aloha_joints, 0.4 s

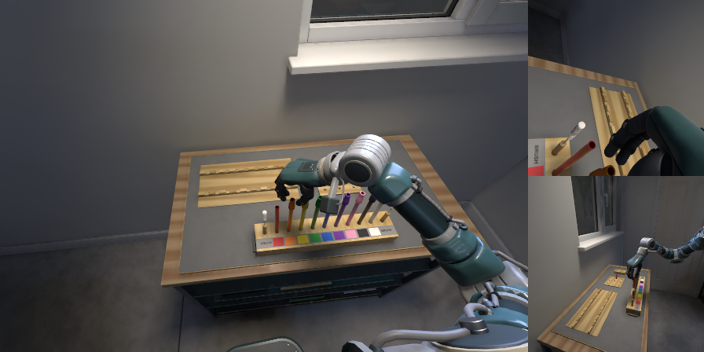R joints 14 49 -16 128 63 -76 -7, 427 -141 218, 2 4 -100, 65 76 4, 22, tips 15 28 124, 24 65 125, 6 66 125, -10 40 60, -22 41 54. Torso joints 822. Base. Head -10 52. Camera 126 -18 716, 60 -11 -79, -17 -98 0
[0.238, 0.855, -0.276, 2.239, 1.095, -1.318, -0.117, 0.23, 0.015, 0.028, 0.124, 0.024, 0.065, 0.125, 0.006, 0.066, 0.125, -0.010, 0.040, 0.060, -0.022, 0.041, 0.054, 0.822, 0.000, 0.000, 0.000, -0.176, 0.908]

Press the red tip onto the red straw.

[0.295, 0.907, -0.215, 2.162, 1.210, -1.342, -0.174, 0.24, 0.015, 0.028, 0.124, 0.024, 0.066, 0.125, 0.007, 0.065, 0.125, -0.010, 0.040, 0.064, -0.021, 0.039, 0.059, 0.822, 0.000, 0.000, 0.000, -0.175, 0.908]
